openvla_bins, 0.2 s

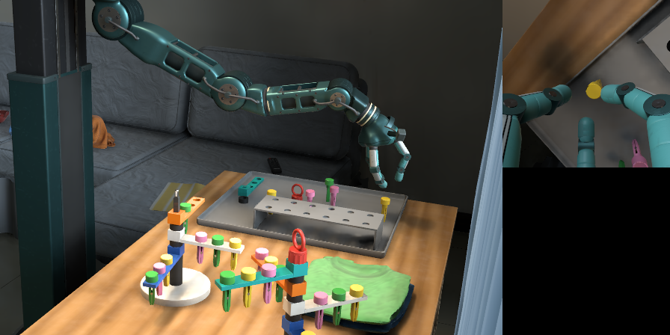R 335 26 1786, 24 94 25, -97 22 11, 36, tips 0 -26 153, 23 13 153, -23 13 153. Base. Camera 702, 5 -95 -32

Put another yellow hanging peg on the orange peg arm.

128 132 129 128 128 128 62 128 128 128 128 128 128 128 128 128 128 128 128
